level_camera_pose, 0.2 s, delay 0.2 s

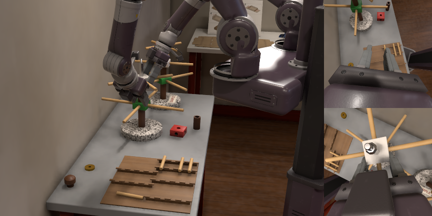R -54 529 1609, -45 86 -22, -43 1 90, 57. L -65 492 1271, 25 73 64, 88 10 -46, 34. Base. Camera 763, 0 38 93, 100 -1 0
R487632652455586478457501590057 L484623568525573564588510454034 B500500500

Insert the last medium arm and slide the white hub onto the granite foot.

R487638652455586478457501590047
